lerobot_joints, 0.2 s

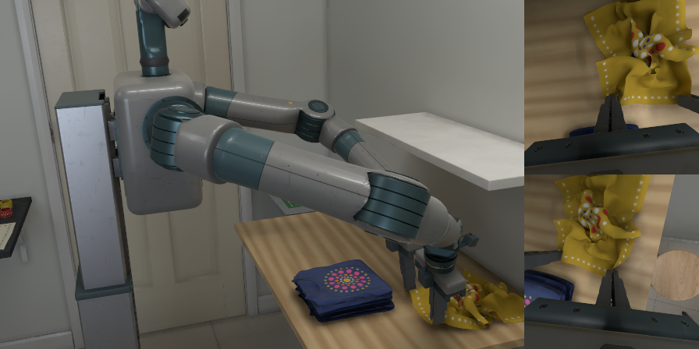R joints 78 50 -109 94 -97 47 45, 627 -288 35, 15 24 -96, 5 -97 -23, 3. L joints 81 -8 -116 64 82 -62 -102, 644 -128 28, 15 0 -99, 1 -100 0, 2. Torso joints 780. Base. Camera -21 -1296 764, 23 93 -30, 97 -25 -5
{"right_j1.pos": 78.5, "right_j2.pos": 49.8, "right_j3.pos": -109.2, "right_j4.pos": 94.3, "right_j5.pos": -97.4, "right_j6.pos": 46.7, "right_j7.pos": 44.7, "right_grip.pos": 2, "left_j1.pos": 80.7, "left_j2.pos": -7.5, "left_j3.pos": -115.7, "left_j4.pos": 64.4, "left_j5.pos": 82.2, "left_j6.pos": -61.9, "left_j7.pos": -101.5, "left_grip.pos": 1, "t1.pos": 780.1, "forward.pos": 0.0, "left.pos": 0.0, "turn_left.pos": 0.0}

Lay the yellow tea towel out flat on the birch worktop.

{"right_j1.pos": 79.8, "right_j2.pos": 50.5, "right_j3.pos": -109.3, "right_j4.pos": 96.3, "right_j5.pos": -99.2, "right_j6.pos": 48.0, "right_j7.pos": 47.1, "right_grip.pos": 4, "left_j1.pos": 82.3, "left_j2.pos": -6.7, "left_j3.pos": -115.5, "left_j4.pos": 67.6, "left_j5.pos": 81.3, "left_j6.pos": -62.4, "left_j7.pos": -99.2, "left_grip.pos": 0, "t1.pos": 780.1, "forward.pos": 0.0, "left.pos": 0.2, "turn_left.pos": 0.0}
